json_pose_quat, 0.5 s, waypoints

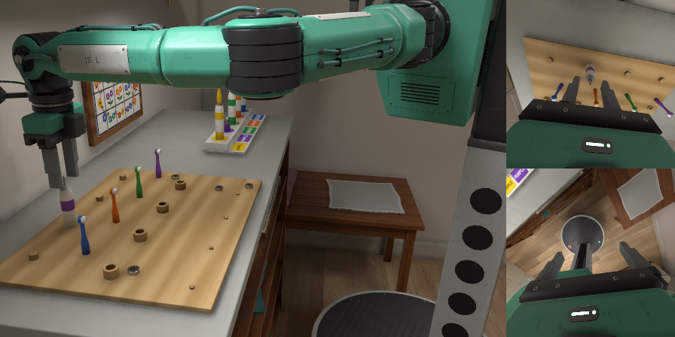R 302 -157 337, 0 0 -100, 0 -100 0, 110. L 513 712 113, 0 0 -100, 38 -92 0, 42. Base. Camera -154 1152 426, 49 -79 -38, -85 -53 2
{"right": {"position": [0.302, -0.157, 0.337], "rotation": [0.001, 1.000, 0.000, -0.001], "gripper": 0.110}, "left": {"position": [0.513, 0.712, 0.113], "rotation": [0.000, 0.981, 0.194, -0.003], "gripper": 0.042}, "base": [0.000, 0.000, 0.000]}

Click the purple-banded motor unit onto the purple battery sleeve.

{"right": {"rotation": [0.000, 1.000, 0.000, -0.001]}, "left": {"position": [0.513, 0.713, 0.054]}}
